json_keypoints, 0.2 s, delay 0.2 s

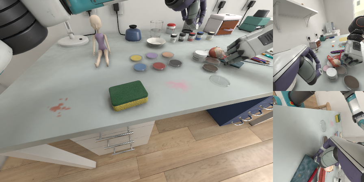R 500 -461 13, 53 -5 -85, -19 97 -17, 0, tips 15 42 122, 18 51 119, 6 34 79, -8 30 70, -17 31 63. L 581 -323 126, -14 -52 -84, -61 71 -34, 0, tips 17 -40 104, 20 -52 101, 7 -34 78, -8 -30 71, -17 -31 63. Camera 242 -17 209, 67 -15 -73, -21 -98 0
{"right": {"points": [436.9, -455.6, 115.1, 502.0, -471.1, 15.0, 498.3, -451.7, 11.6], "thumb": [15.3, 42.1, 121.5], "index": [18.0, 50.6, 119.5], "middle": [6.1, 33.9, 78.8], "ring": [-8.2, 29.6, 70.2], "little": [-17.4, 31.0, 62.8]}, "left": {"points": [597.4, -260.4, 226.4, 574.6, -316.2, 122.2, 586.8, -330.5, 129.1], "thumb": [17.0, -40.3, 103.5], "index": [20.5, -51.7, 101.4], "middle": [7.1, -33.9, 77.9], "ring": [-8.1, -29.7, 70.6], "little": [-17.4, -31.0, 63.0]}}

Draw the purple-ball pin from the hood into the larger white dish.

{"right": {"points": [427.0, -453.0, 113.9, 489.5, -474.9, 13.3, 487.8, -455.3, 9.9], "thumb": [15.5, 47.6, 119.5], "index": [18.1, 48.0, 118.2], "middle": [7.0, 33.0, 76.7], "ring": [-8.2, 29.6, 67.7], "little": [-16.4, 31.0, 62.2]}, "left": {"points": [597.9, -260.6, 226.5, 575.1, -316.4, 122.3, 587.3, -330.6, 129.1], "thumb": [17.6, -42.3, 102.4], "index": [20.1, -49.9, 100.6], "middle": [7.0, -33.8, 77.5], "ring": [-8.2, -29.6, 69.6], "little": [-17.0, -31.5, 63.2]}}
